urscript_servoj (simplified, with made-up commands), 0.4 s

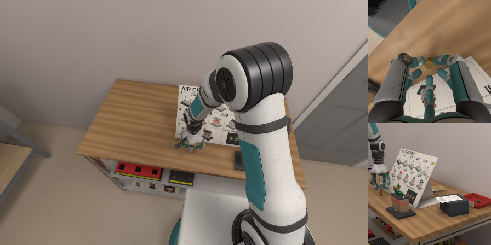R joints -31 36 120 -1 24 32, 436 227 58, 0 -1 -100, 100 0 0, 38, tips 0 -27 147, 26 -8 146, 16 22 147, -16 22 146, -25 -8 146. Torso joints 782. Base. Camera 13 200 867, 56 9 -82, 16 -99 0
servoj([-0.5442, 0.6221, 2.0996, -0.0089, 0.4205, 0.5508])
rq_move(194)
set_thumb([0.000, -0.027, 0.147])
set_index([0.026, -0.008, 0.146])
set_middle([0.016, 0.022, 0.147])
set_ring([-0.016, 0.022, 0.146])
set_little([-0.025, -0.008, 0.146])
set_torso([0.782])
set_base([0.000, 0.000, 0.0000])

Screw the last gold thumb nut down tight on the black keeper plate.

servoj([-0.5443, 0.6758, 2.0868, -0.0098, 0.3779, 0.5524])
rq_move(193)
set_thumb([0.000, -0.026, 0.146])
set_index([0.025, -0.009, 0.146])
set_middle([0.017, 0.021, 0.147])
set_ring([-0.016, 0.021, 0.146])
set_little([-0.026, -0.008, 0.147])
set_base([0.000, 0.000, 0.0001])
